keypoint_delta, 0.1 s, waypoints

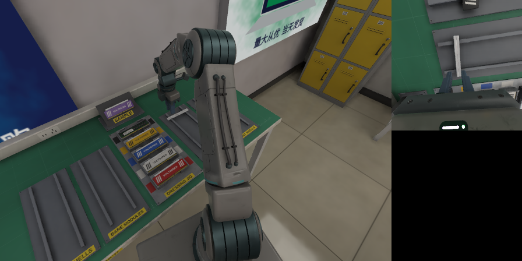R -116 611 660, 0 100 0, 60 0 -80, 22. Base. Camera 673, 0 76 65, 100 0 0

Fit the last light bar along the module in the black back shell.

R529516514500500501499500501 B500500500
